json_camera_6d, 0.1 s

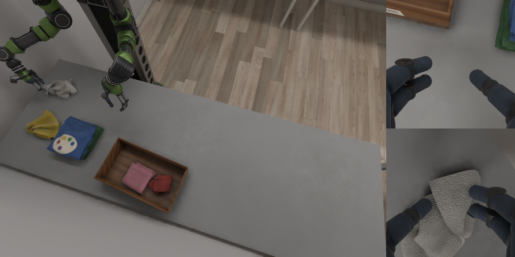R -955 -267 1136, -2 31 95, -57 -79 24, 41, tips 0 -30 145, 12 28 146, -12 28 146. L -383 -113 905, -12 69 72, -96 -26 9, 42, tips 0 30 146, 12 -29 146, -12 -29 147. Base. Camera 1835, 1 -34 -94
{"right": {"position": [-0.955, -0.267, 1.136], "rotation": [-0.821, 0.537, -0.195, -0.571, -0.785, 0.239], "gripper": 0.041, "thumb": [0.000, -0.030, 0.145], "index": [0.012, 0.028, 0.146], "middle": [-0.012, 0.028, 0.146]}, "left": {"position": [-0.383, -0.113, 0.905], "rotation": [-0.245, 0.678, -0.693, -0.963, -0.256, 0.090], "gripper": 0.042, "thumb": [0.000, 0.030, 0.146], "index": [0.012, -0.029, 0.146], "middle": [-0.012, -0.029, 0.147]}, "base": [0.000, 0.000, 0.000]}

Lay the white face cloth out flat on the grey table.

{"right": {"position": [-0.960, -0.265, 1.154], "rotation": [-0.849, 0.496, -0.181, -0.527, -0.818, 0.230], "gripper": 0.042, "thumb": [0.000, -0.031, 0.145], "index": [0.012, 0.029, 0.146], "middle": [-0.012, 0.029, 0.146]}, "left": {"position": [-0.383, -0.113, 0.905], "rotation": [-0.245, 0.678, -0.693, -0.963, -0.256, 0.089], "gripper": 0.042, "thumb": [0.000, 0.030, 0.146], "index": [0.012, -0.029, 0.147], "middle": [-0.012, -0.029, 0.147]}, "base": [0.000, 0.000, 0.000]}
